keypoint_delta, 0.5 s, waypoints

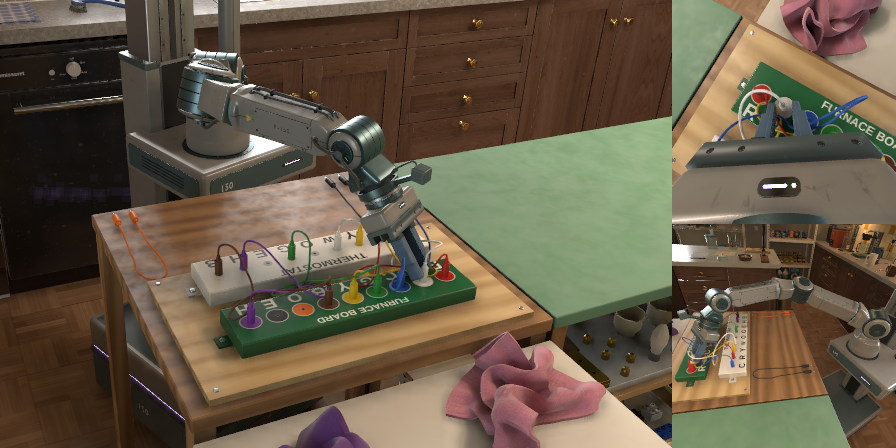R 168 710 1141, 50 83 -27, -48 1 -88, 22. Base. Camera 770, 2 49 87, 100 -5 0

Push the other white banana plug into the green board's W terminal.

R480467513500499501500499501 B500500500
